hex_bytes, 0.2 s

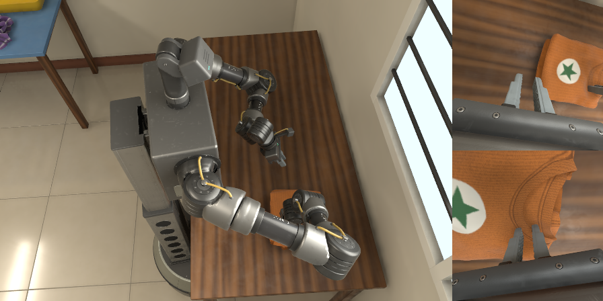R 176 1361 477, 0 100 0, 23 0 -97, 16. L 165 1245 727, 44 89 -8, -4 -7 -100, 20. Base. Camera 1427, -4 85 53, 100 4 0

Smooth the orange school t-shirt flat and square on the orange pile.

812826803800800800D9D800800800800800800D1D800800800
